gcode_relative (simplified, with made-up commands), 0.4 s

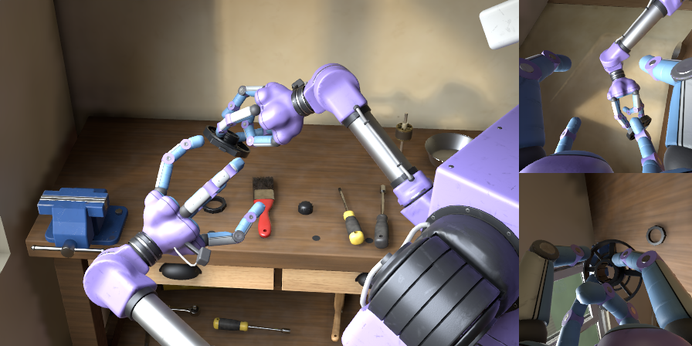R 752 -146 229, 75 35 -57, -66 46 -59, 0, tips 0 -45 179, 28 1 181, 0 -26 113, -27 0 181. L 568 51 307, -8 -94 34, -79 -15 -59, 141, tips 0 81 179, 81 0 179, 0 -80 179, -81 0 179. Camera -190 772 1066, 56 -59 -58, -73 -69 0

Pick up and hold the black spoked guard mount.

T1 G91 G1 X-78.0 Y-23.6 Z57.4 A13.3 B-2.6 C1.8 S0.4
T2 G91 G1 X0.0 Y0.0 Z0.0 A0.0 B0.0 C0.0 S142.1
